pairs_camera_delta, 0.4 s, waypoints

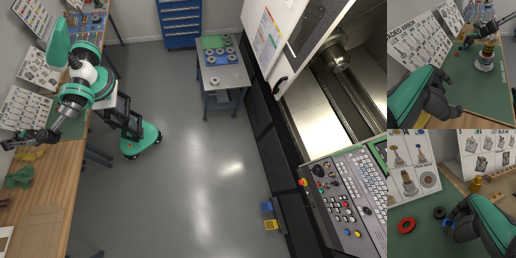R -1333 -284 1649, -32 71 62, -73 -61 31, 5, tips 16 33 124, 16 63 125, 7 43 69, -10 40 61, -21 40 55. L -1233 42 1291, 39 7 92, 67 66 -34, 35, tips 15 -13 125, 15 -81 125, 7 -44 74, -10 -41 66, -21 -39 60. Base. Camera 1361, -2 -43 -90

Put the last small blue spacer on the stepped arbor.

R: position x=+10 y=-13 z=-24 rotation rx=+0.0 ry=-0.1 rz=-0.5 grip=-5 thumb thumb_x=+0 thumb_y=+8 thumb_z=-2 index index_x=+0 index_y=-8 index_z=-2 middle middle_x=+0 middle_y=+0 middle_z=-5 ring ring_x=+0 ring_y=+0 ring_z=-4 little little_x=+0 little_y=+1 little_z=-3 | L: position x=+0 y=+0 z=+0 grip=-1 thumb thumb_x=+0 thumb_y=+0 thumb_z=+0 index index_x=+0 index_y=+0 index_z=+0 middle middle_x=+0 middle_y=+0 middle_z=+0 ring ring_x=+0 ring_y=+0 ring_z=+0 little little_x=+0 little_y=+0 little_z=+0
